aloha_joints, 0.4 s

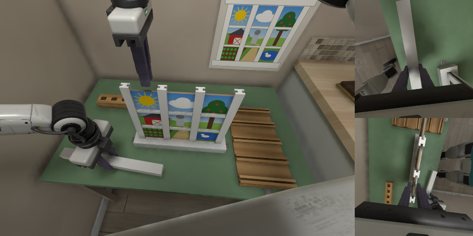R joints 113 8 -97 75 -67 92 -9, 479 -2 1081, 0 0 -100, -96 28 0, 19. L joints 95 39 -121 114 -99 63 -36, 388 172 816, 0 0 -100, 93 -37 0, 34. Torso joints 379. Base. Head -12 53. Camera 142 -15 1340, 59 -12 -80, -21 -98 0
[1.658, 0.684, -2.117, 1.986, -1.720, 1.095, -0.633, 0.26, 1.964, 0.147, -1.699, 1.302, -1.176, 1.612, -0.152, 0.15, 0.379, 0.000, 0.000, 0.000, -0.208, 0.926]

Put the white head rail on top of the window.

[1.842, 0.685, -1.975, 2.074, -1.492, 1.272, -0.605, 0.00, 2.008, 0.385, -1.686, 1.437, -1.178, 1.678, -0.231, 0.31, 0.378, 0.000, 0.000, 0.000, -0.205, 0.926]
